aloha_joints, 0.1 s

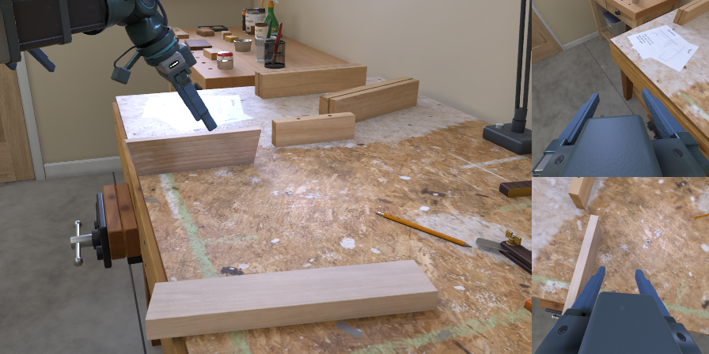R joints -4 75 61 -20 -69 45, 677 -199 1017, 38 -29 -88, -60 -80 0, 56. L joints 3 17 45 -15 -42 20, 687 245 1072, 73 21 -65, 28 -96 0, 80. Torso joints 737. Camera -120 -729 1304, 82 41 -39, 45 -89 0
[0.052, 0.017, 0.045, -0.266, -0.732, 0.345, 1.00, -0.073, 0.075, 0.061, -0.344, -1.199, 0.786, 0.70, 0.737]

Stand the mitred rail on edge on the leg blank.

[0.052, 0.017, 0.045, -0.264, -0.732, 0.343, 1.00, -0.162, 0.095, 0.082, -0.449, -1.226, 0.969, 0.70, 0.737]
